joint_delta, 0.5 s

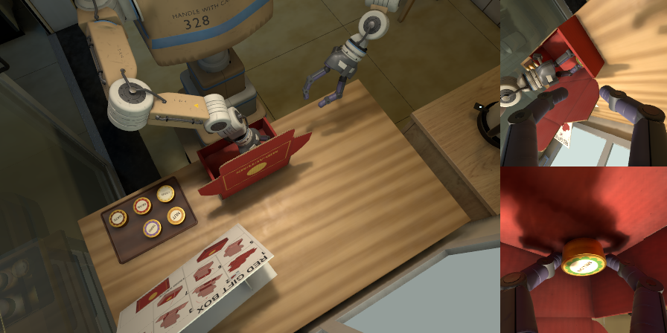R joints 93 13 -116 91 -39 -13 38, 466 -37 823, 32 36 -88, -62 78 9, 50, tips 0 -33 146, 0 33 147. L joints 107 48 -103 106 -44 22 40, 433 137 1002, 12 -66 -74, 53 67 -51, 39, tips 0 28 146, 0 -27 146. Torso joints 473. Base. Camera 785 -264 1808, -31 16 -94, 49 87 -1

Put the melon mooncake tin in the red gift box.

R601521547569423552572519t500489500i500508500 L501500500501500500501499t500500500i500500500 B500500500
